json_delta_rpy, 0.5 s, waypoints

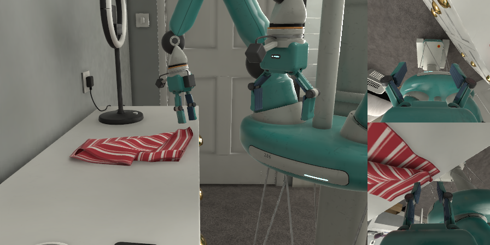R 244 -346 866, -3 22 -98, -99 -11 0, 39. L 393 71 972, 0 0 -100, 0 -100 0, 96. Camera 951 409 1127, -65 -71 -26, -73 68 -1

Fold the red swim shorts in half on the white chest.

{"right": {"position": {"x": 46.2, "y": 9.6, "z": 41.2}, "rotation": {"roll": -4.5, "pitch": 1.0, "yaw": 16.7}, "grip": 0.44}, "left": {"position": {"x": -0.1, "y": -0.1, "z": 0.0}}}
